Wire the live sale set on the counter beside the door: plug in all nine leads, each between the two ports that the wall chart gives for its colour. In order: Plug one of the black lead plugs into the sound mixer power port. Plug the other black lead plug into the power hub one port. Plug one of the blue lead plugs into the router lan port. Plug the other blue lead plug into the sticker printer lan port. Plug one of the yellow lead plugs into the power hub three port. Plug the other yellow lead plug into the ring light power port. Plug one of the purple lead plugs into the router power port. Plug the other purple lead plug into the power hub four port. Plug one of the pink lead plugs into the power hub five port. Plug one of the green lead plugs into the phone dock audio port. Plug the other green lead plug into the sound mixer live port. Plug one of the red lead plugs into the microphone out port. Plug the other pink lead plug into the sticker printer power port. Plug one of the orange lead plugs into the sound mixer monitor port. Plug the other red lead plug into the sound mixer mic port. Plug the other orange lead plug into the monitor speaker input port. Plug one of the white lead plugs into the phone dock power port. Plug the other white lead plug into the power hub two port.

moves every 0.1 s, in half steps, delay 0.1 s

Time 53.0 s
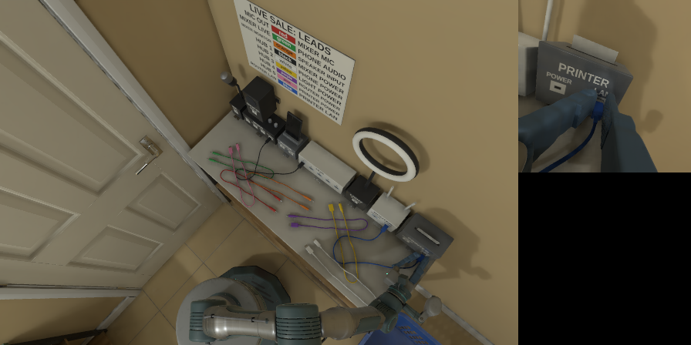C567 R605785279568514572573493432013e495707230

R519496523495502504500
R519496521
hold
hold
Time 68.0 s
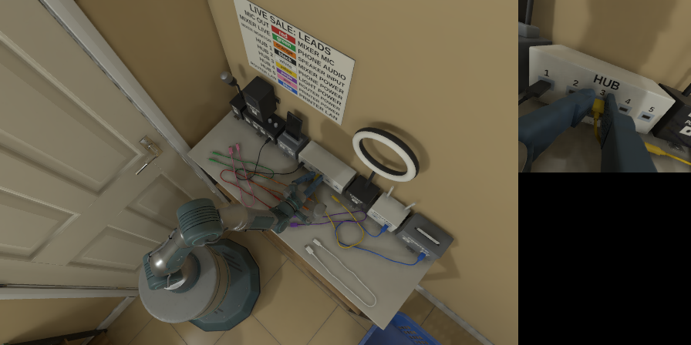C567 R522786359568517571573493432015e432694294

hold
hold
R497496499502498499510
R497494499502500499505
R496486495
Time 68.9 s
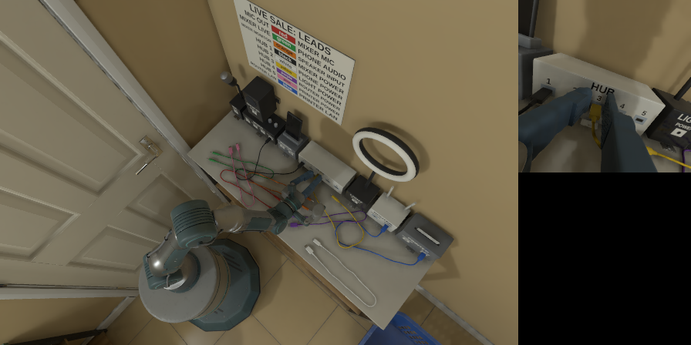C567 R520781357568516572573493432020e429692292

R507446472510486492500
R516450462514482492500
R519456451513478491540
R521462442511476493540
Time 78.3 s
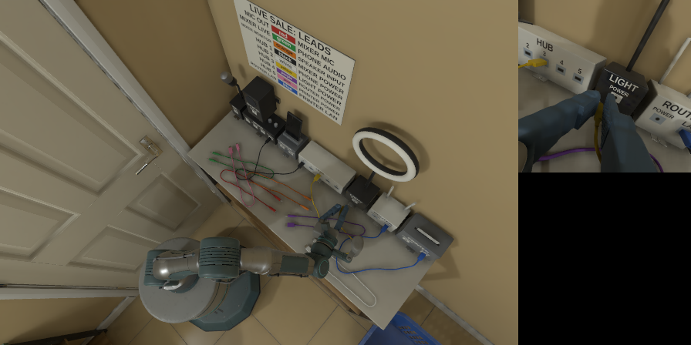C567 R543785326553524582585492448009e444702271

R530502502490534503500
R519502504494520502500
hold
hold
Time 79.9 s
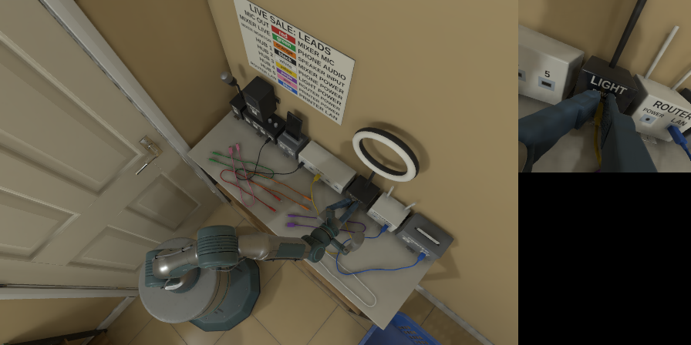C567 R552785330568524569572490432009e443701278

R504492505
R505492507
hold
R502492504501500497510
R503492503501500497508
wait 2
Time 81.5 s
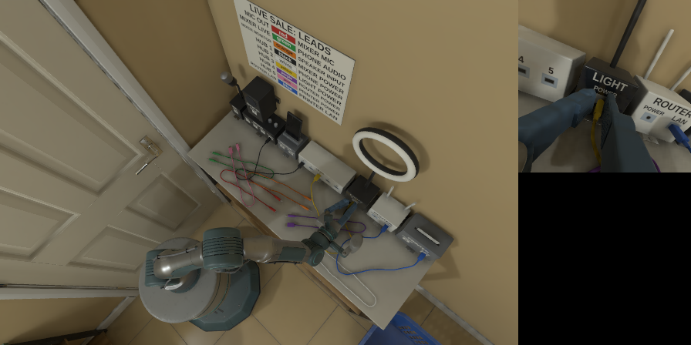C567 R552786330568516571573490433010e446704277

hold
R501496506
R506496511
R510498516
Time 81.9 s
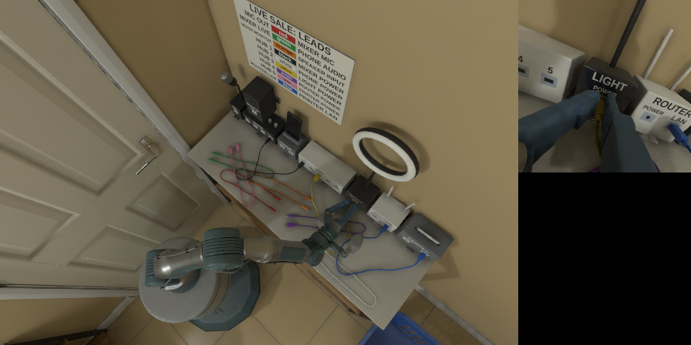C567 R552786330568516571573490433009e446704277

R512498518
R512498518
hold
hold
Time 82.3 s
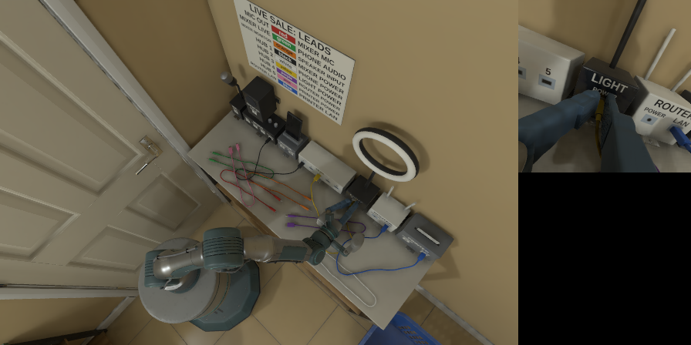C567 R553786331568516571573490433009e446704278

R501498506
R496498501
hold
R496498501
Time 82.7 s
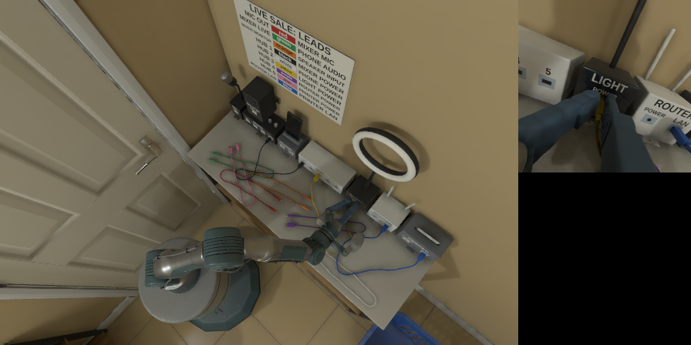C567 R553786331568516571573490433009e446704277

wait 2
R498498500500500500510
R498496500500500500508
R495486497
R490474492
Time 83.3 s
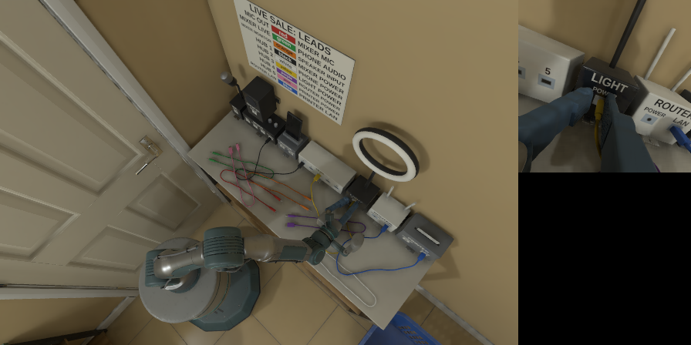C567 R553786330568516571573490432017e446704277

R485460487
R482454483500498498500
R479448478501498494500
R470448467500498490500
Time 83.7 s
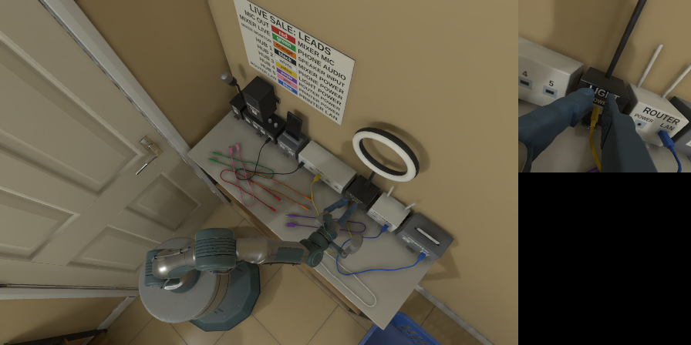C567 R550778328568515572573489433017e442700276

R450454445499500492500
R431462427498500494523
R418478414498500498500
R418494412500500502500
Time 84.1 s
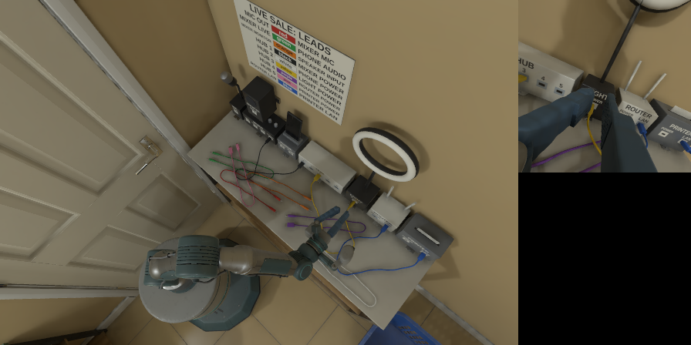C567 R539770315569513572573484433017e433692270

R420508415501502506500
R429516425502500506500
R446524444502498506500
R466526466502498506500
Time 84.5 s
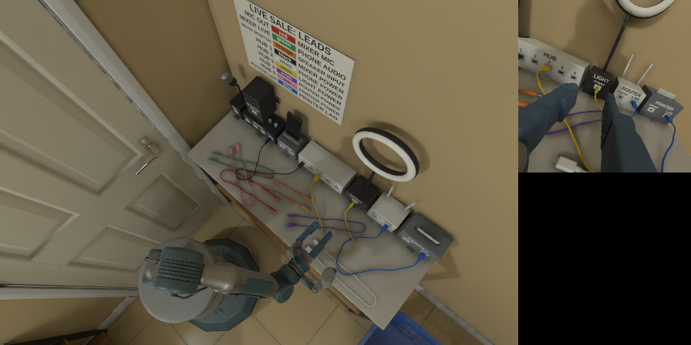C567 R523772299569515571573487432040e424686262

R482518484
hold
hold
hold
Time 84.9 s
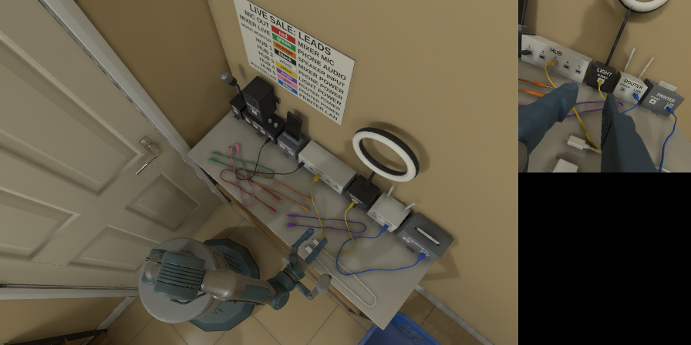C567 R521776296568516572573489433040e424687259

hold
hold
R498498498
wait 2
R498498498
hold
B500499500
B498492500
B494478500
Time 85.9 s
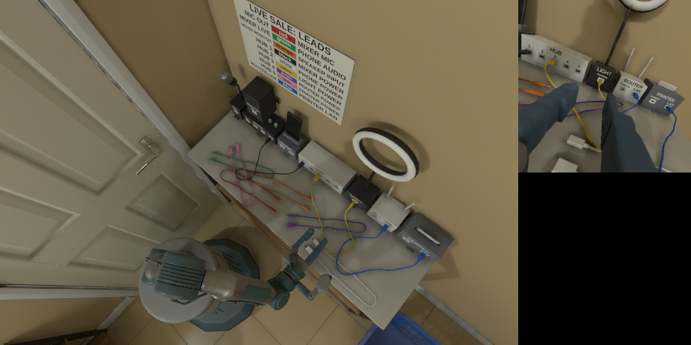C567 R521776295568516572573489433040e425687259

B489462500
B486451500
B485446500
B486447500
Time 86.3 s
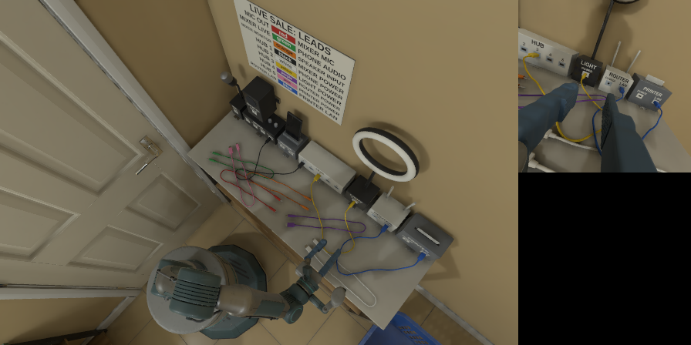C567 R533776283568516571573489433040e435687249

B487453499
B490465499
B494481500
hold
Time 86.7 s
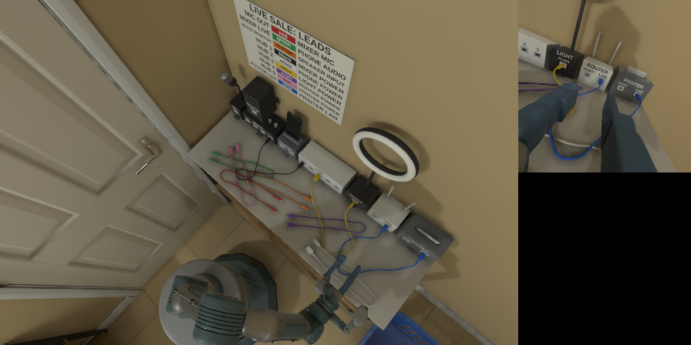C567 R547776271568516572573490433040e450687236

hold
hold
hold
hold
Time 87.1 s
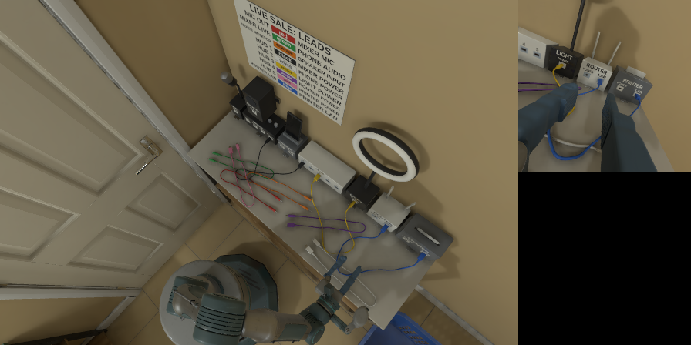C567 R547776271568516572573489433040e451687235

hold
R494494503500498498500
R483482517499484494500
R465468538498468490500
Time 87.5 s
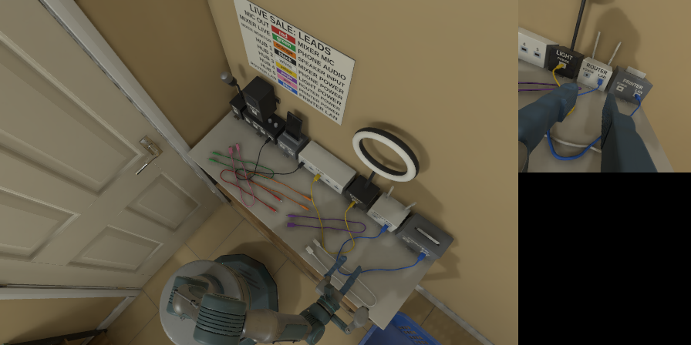C567 R546775272567515573574489434040e451687235

R445470561500452490500
R429482581499440492500
R416496594499432496500
R408504600499428497500
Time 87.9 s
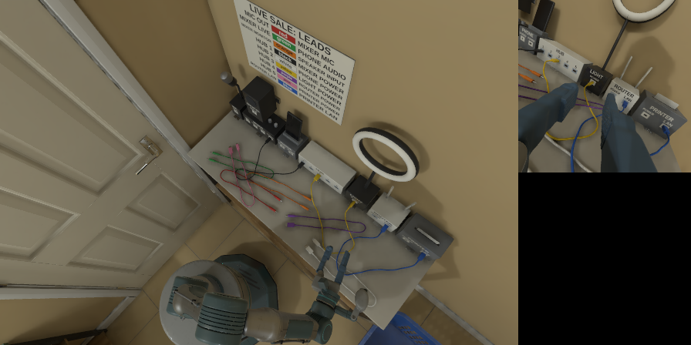C567 R535771285538513591592483464040e452688236

R404512602497424498500
R403518601494418500500
R402522597492414500500
R402526593489412498500
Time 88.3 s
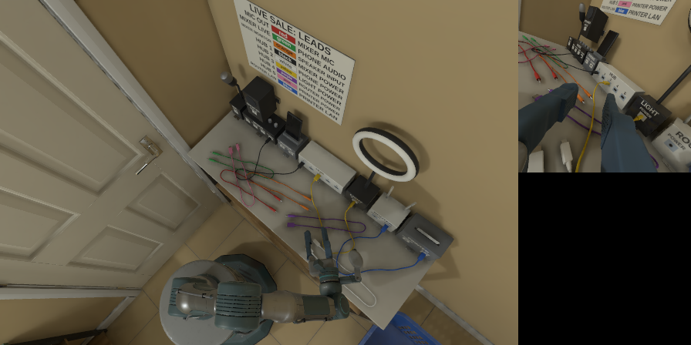C567 R515774306485517597597482518040e460693243

R408532584486412497500
R419534571484414494500
R438536550483426496500
R457532530484444497500
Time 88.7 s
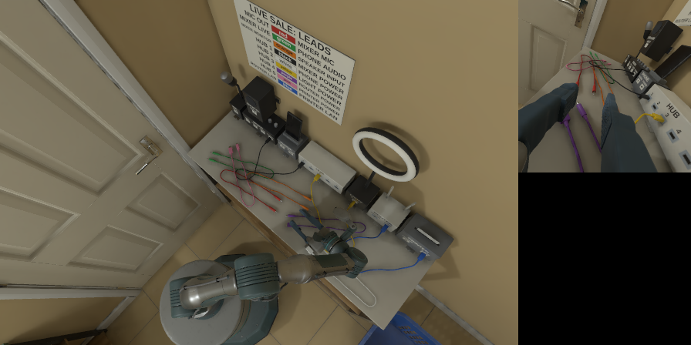C567 R498782322432528568567485572040e470702259

R477518513491468498500
R490504503
hold
hold
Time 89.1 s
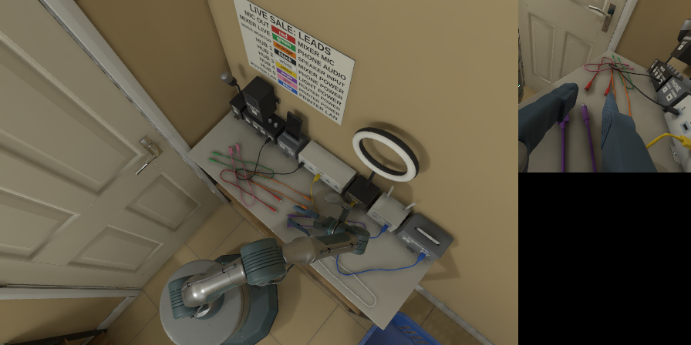C567 R494785325420532552551489585040e473708268

R500516498500502500481
R501534496
R497538497
R492528500
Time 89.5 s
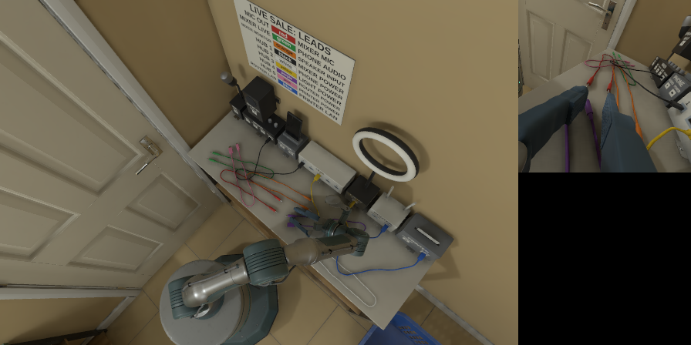C567 R495790324421531552552490585021e475710268

R486516501
R482512502
R476510502
R471510501
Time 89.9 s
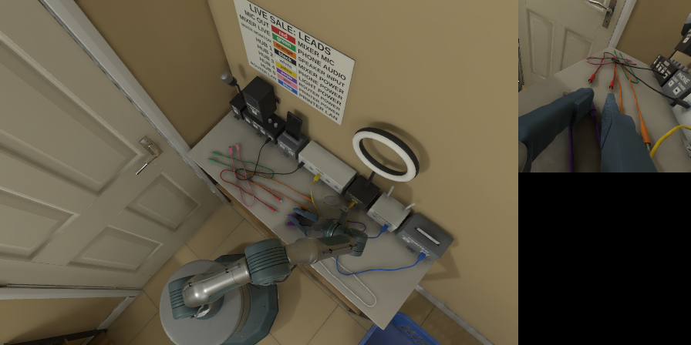C567 R493792325421532552552490585018e476711269

R477510500502500499500
hold
R492512500
R492516500502500499481
